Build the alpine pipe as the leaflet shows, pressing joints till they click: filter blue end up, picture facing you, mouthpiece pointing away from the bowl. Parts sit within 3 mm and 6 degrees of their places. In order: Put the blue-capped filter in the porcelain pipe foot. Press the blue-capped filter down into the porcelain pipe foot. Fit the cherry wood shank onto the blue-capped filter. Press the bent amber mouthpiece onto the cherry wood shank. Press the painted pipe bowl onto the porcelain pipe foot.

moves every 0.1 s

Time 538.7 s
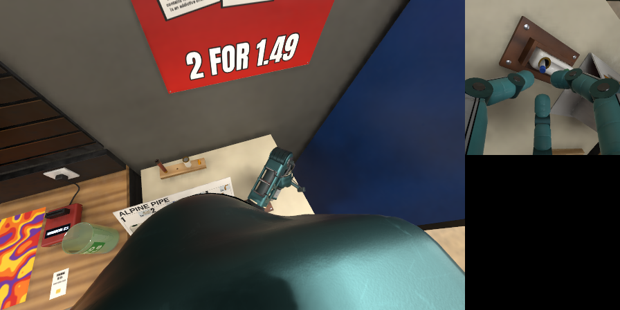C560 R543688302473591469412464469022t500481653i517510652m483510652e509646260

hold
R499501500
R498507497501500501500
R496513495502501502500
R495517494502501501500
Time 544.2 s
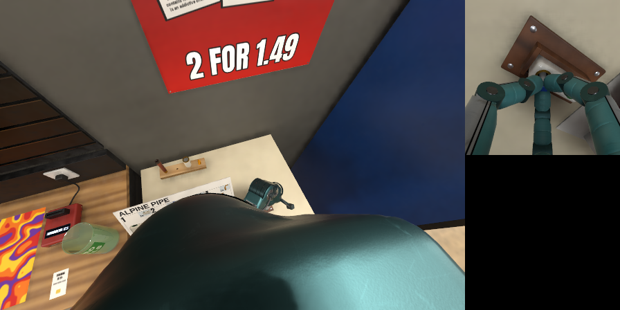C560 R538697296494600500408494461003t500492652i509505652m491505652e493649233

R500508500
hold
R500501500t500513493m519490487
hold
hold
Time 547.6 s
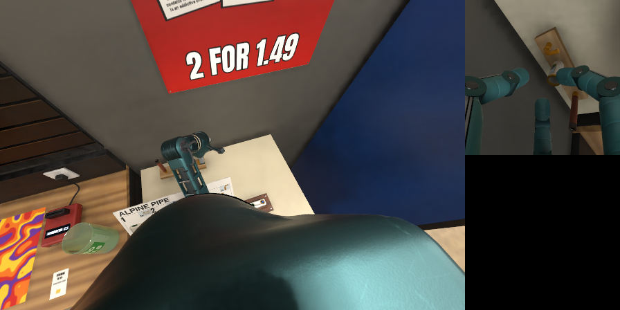C560 R463660339489595529431513429035t500474653i522513653m478513653e485646262

R447497501497495500500
R446500500496495499500
R446502500495495499500
R447505500495495500500
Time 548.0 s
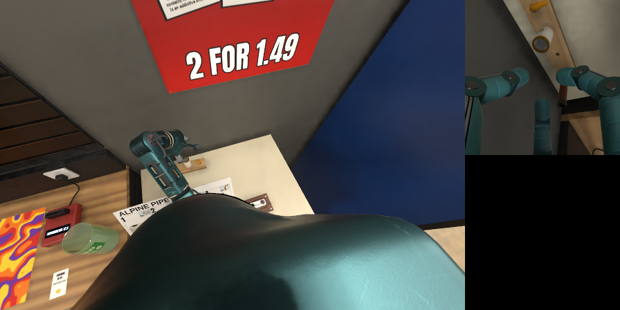C560 R439660339488597522437510423035t500474653i522513653m478513653e473641269

R448509500495495500500
R451513500495495499500
R456515500496496499500
R463516500497496499500
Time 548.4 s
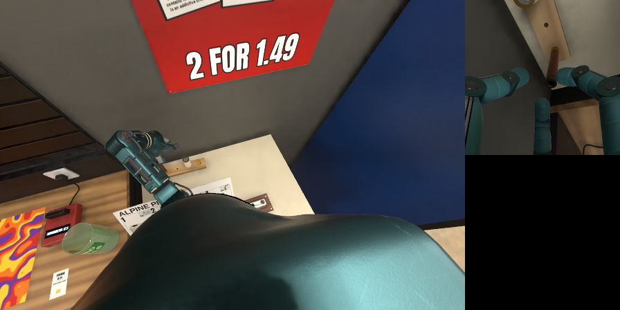C560 R421665339489598515441506419035t500474653i522513653m478513653e461634274

R471516500498497500500
R480515500499498500500
R488513500499498500500
R494508500
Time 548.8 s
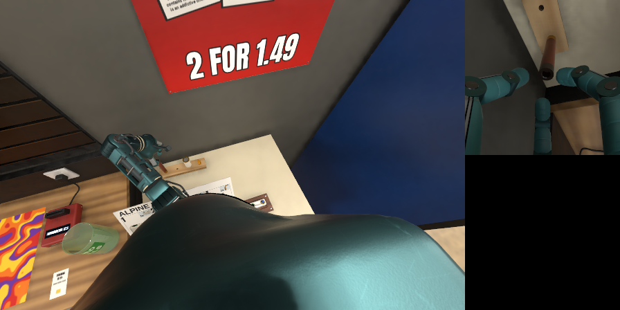C560 R411673339490599512445504417035t500474653i522513653m478513653e456631275

R498502500
hold
hold
R500509500498500498500
R500519500495500496500
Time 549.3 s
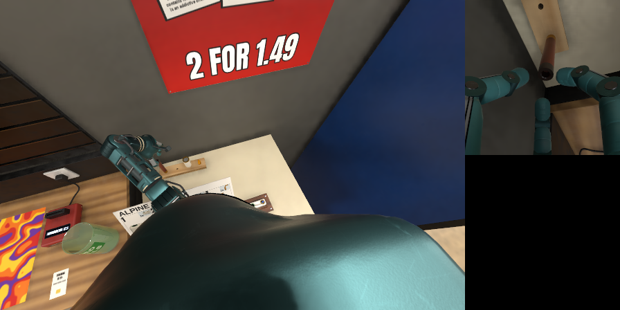C560 R410674339490599511445504417035t500474653i522513653m478513653e455630276

R499524501493500494500
R499526501493500494500
R499525501495500495500
R500523500497500497500
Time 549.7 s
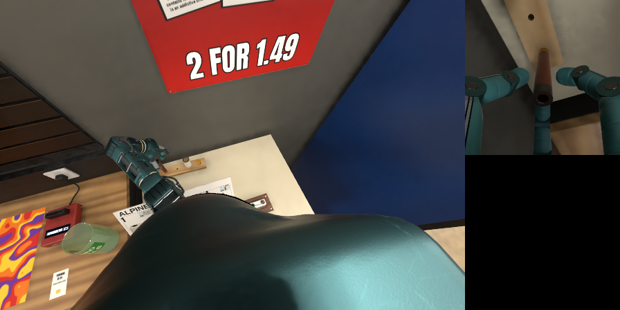C560 R411685339499600501445500416035t500474653i522513653m478513653e451625280

R500518499
R501513499
R500506500
R500502501
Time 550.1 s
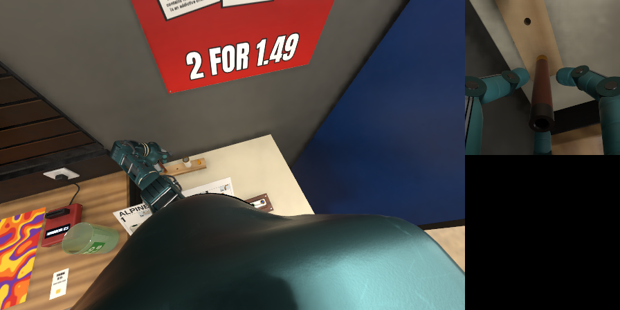C560 R410691339500600500445500416035t500474653i522513653m478513653e450623281

hold
R500500500
Rt500504500i497498500m503499500
Rt500506500i495497500m504497500
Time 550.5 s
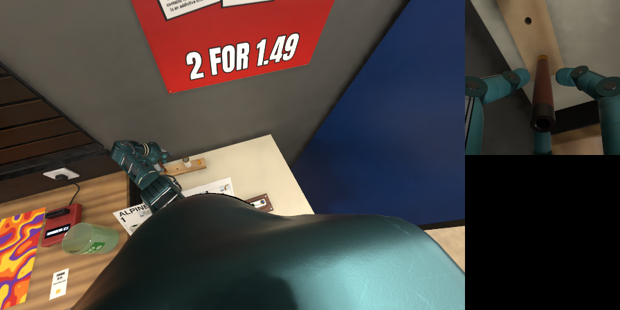C560 R410691339500600500445500416032t500477653i521512653m479512653e450623281

R500501500t500506500
Rt500506500i495497500m505497500
Rt500506500i495497500m505497500
Rt500506500i495497500m505497500
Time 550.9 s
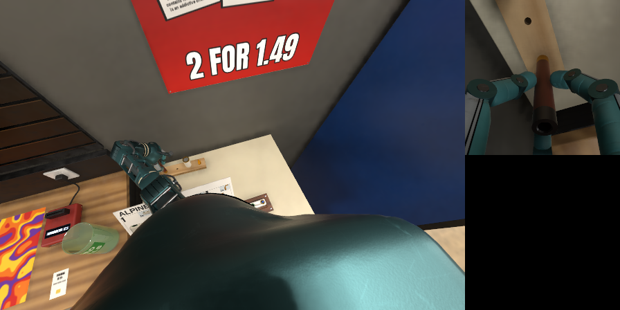C560 R410692339500600500445500416018t500484653i516509653m484509653e450623281

Rt500506500i495497500m505497500
Rt500506497i492496496m507496496
Rt500517490i479488486m521488486
Rt500526482i468481473m532482474
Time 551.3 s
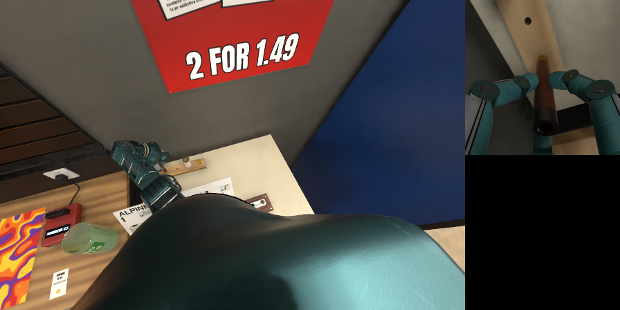C560 R410692339500600500445500416014t500487652i514508652m486508652e450623281

Rt500528481i466480471m534480472
R500499500
R500493500
R500486500
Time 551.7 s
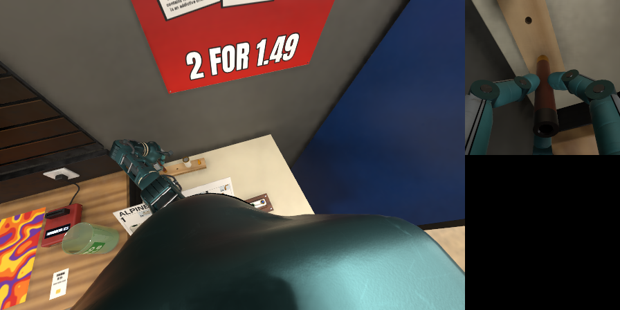C560 R410690339500600500445500416013t500487652i513508652m486508652e450623281

R503481499
R508478499500501500500
R515473499502503500500
R523469499504503501500
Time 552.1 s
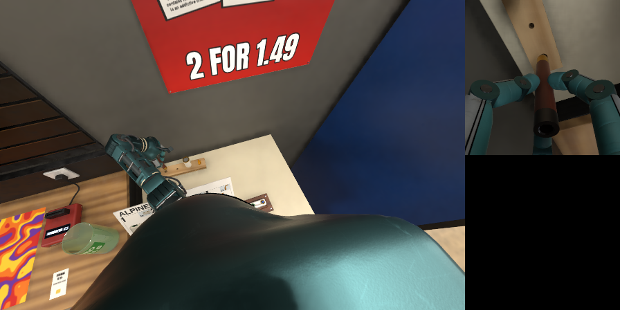C560 R415679339499600503443502418013t500487652i513508652m486508652e453627279

R532467497505503502500
R540466496506504502500
R545468496507505502500
R549472496507505502500
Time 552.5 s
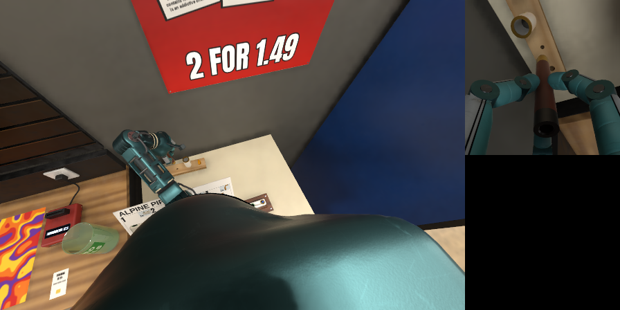C560 R432665337495599513438507422013t500487652i513508652m486508652e464636274

R551476496506504502500
R552480495506504501500
R553483494506504501500
R554485494504504501500
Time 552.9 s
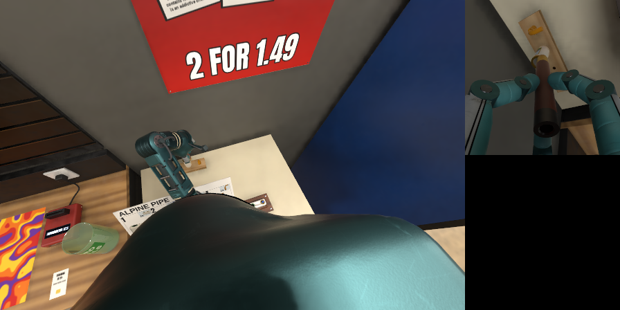C560 R455656335493597522433512426013t500487652i513508652m486508652e476642268

R554487494502504501500
R554489493501504500500
R554491492500504499500
R555494490498505499500
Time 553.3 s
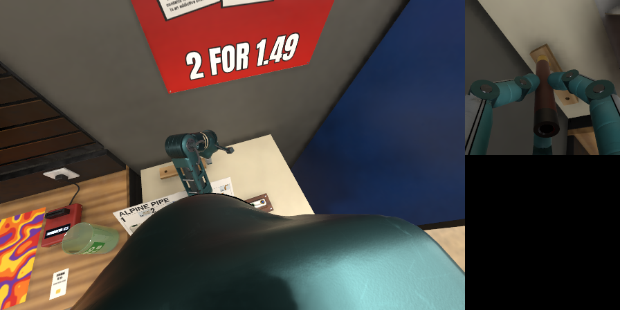C560 R475652333494597524430513430013t500487652i513508652m486508652e486645264

R554497488497505499500t500526483i466481471m534482472
R553500486496505498500
R551505482495505498500
R550508479494505498500
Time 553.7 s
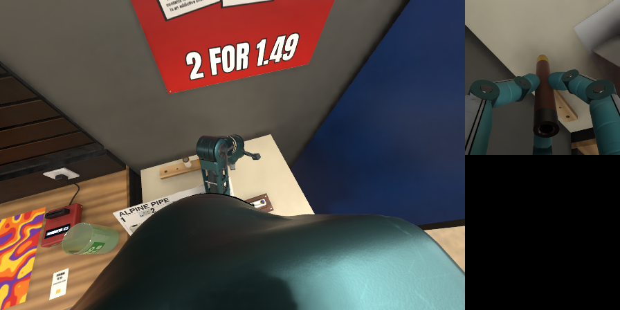C560 R501653325497598517424509436013t500487652i513508652m486508652e494647261

R548512476494505498500
R545515473494505498500
R542518470494505499500
R540519469494504500500i466482471m534482472
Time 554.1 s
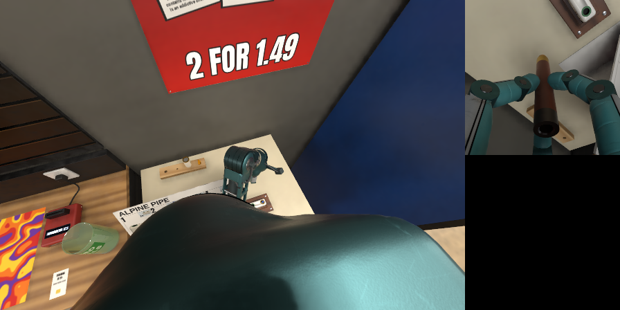C560 R521660313499600509420504441013t500487652i513508652m486508652e498649252

R537521468494504500500i466482471m534482472
R533522469494505500500i466482471m534482472
R526521473495504500500i466482471m534482472
R520520478497503500500i466482471m534482472
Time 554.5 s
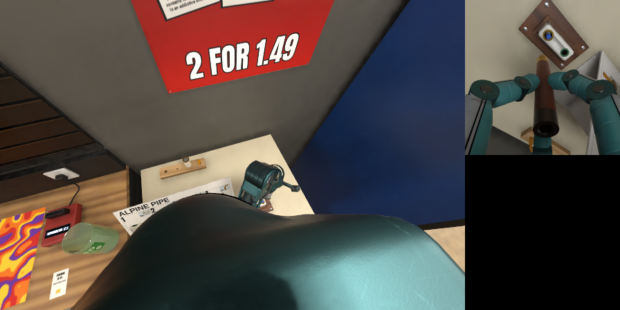C560 R534669300498600501416499445013t500487652i513508652m486508652e498650243

R514517484498503500500i466482471m534482472
R509514490i465482471m534482472
R504508496i465482471m534482472
R501504499i465482471m534482472
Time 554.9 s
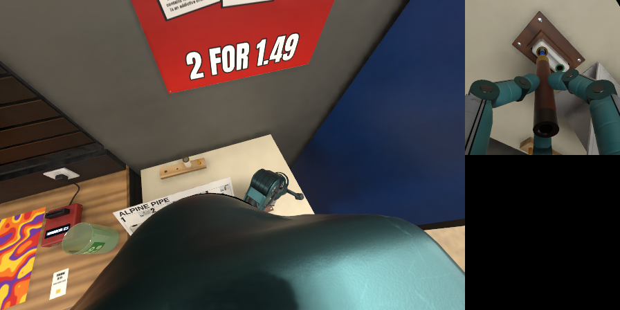C560 R538674296498600500415498447013t500487652i513508652m486508652e496650238

Ri465482471m534482472
Ri465482471m534482472
Ri465482471m534482472
Ri465482471m534482472
R500500500i465482471m534482472
R500503500i465482471m534482472
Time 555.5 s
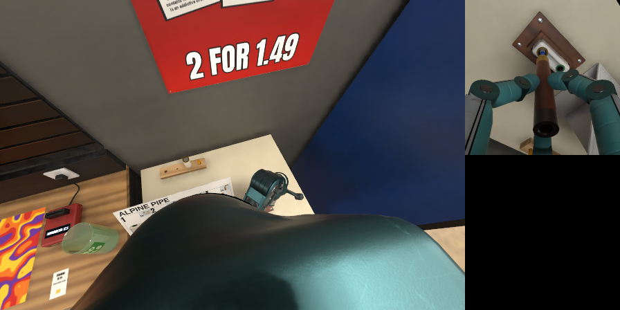C560 R538674296498600500415498447013t500487652i513508652m486508652e495650238

R501506500i465482471m534482472
R501507500500500501500i465482471m535482472
R500507500i465482471m535482472
R500508500i465482471m535482472
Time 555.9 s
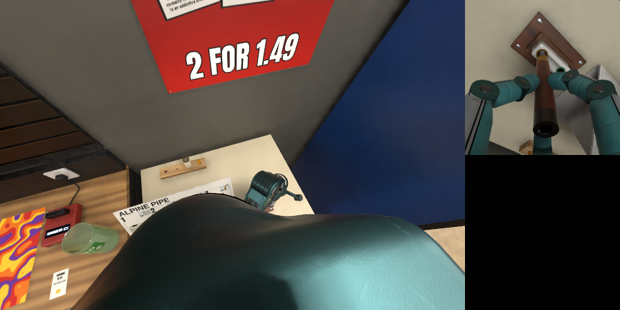C560 R538678296497600499415497447013t500487652i513508652m486508652e495650237

R500508500i465482471m535482472
R500508500i465482471m535482472
R500508500i465482471m535483472
R500507500i465482471m535483472
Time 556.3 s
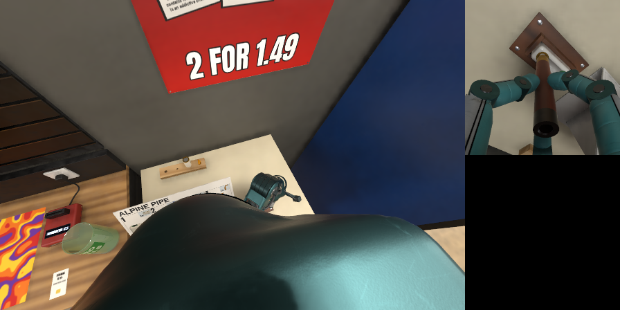C560 R538681296497600499415497447013t500487652i513508652m486508652e494650235

R500506500i465482471m535483472
R500504500i465483471m535483472
Ri465483471m535483472
Ri465483471m535483472
Ri465483471m535483472
R500500500i465483471m535483472
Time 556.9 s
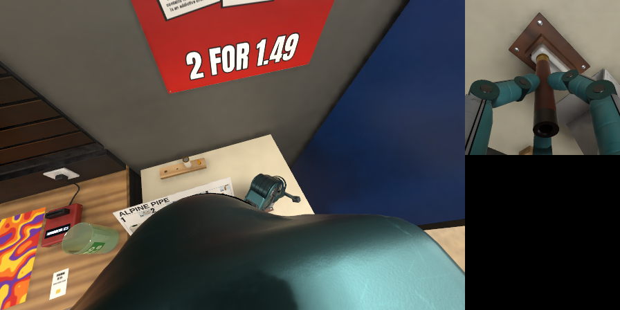C560 R538683296497600500415497447013t500487652i513508652m486508652e493650235

R500504500i465483471m535483472
R500508500i465483471m535483472
R500509500i465483471m535483472
R499510499t500525484i465483472m535483472
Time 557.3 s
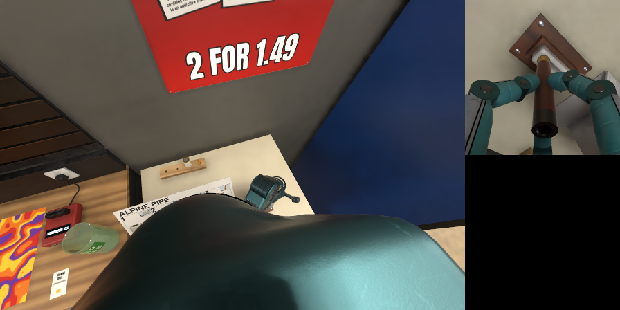C560 R538684297497600500415498447012t500488652i513508652m486508651e493650234

R499511499i465483472m535483473
Rt500526482i467481473m533481473
R500505500
R500500500
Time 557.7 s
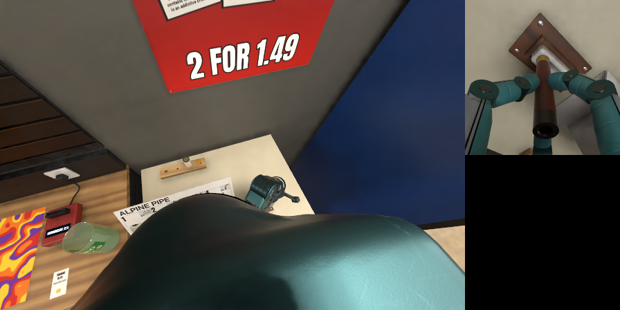C560 R538684297497600500415497447012t500488651i513508652m486508651e493650234

R500499500
hold
hold
hold
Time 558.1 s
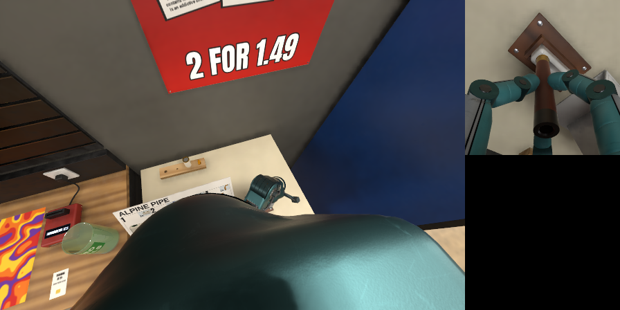C560 R538684296497600500415497447013t500487651i513508652m486508652e493650234

hold
Rt500523486i471483478m529483478
R500501500t500510495i486492493m513492493
R500500500t500499500i500500501m500500501
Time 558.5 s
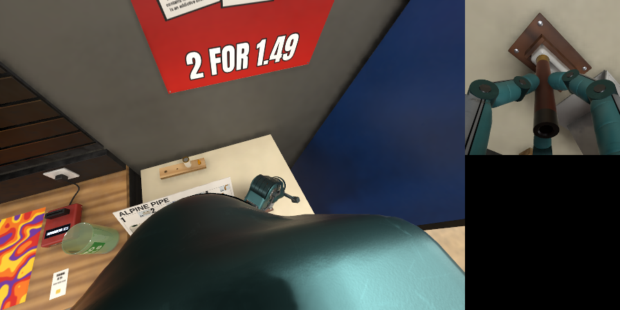C560 R538684296497600500415497447014t500487652i514508652m486508652e493650234

Rt500499500i501500500m499500500
R500500500t500499499i501501499m499501499
R500499500t500499499i501501499m499501499
R500498500t500496500i503502500m497502500
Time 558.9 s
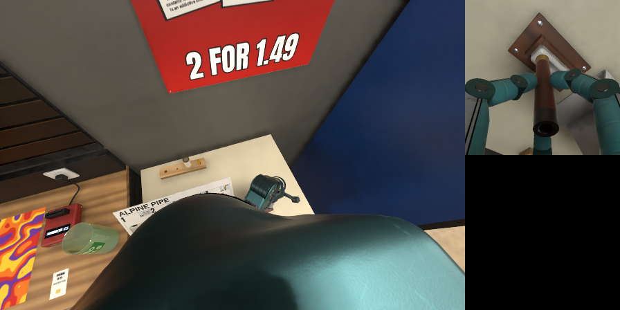C560 R538684296497600500415497447019t500484651i516509652m483510652e493650234

R500496500t500488500i509505500m491505500
R500491500t500488501
R500484500
R500476501
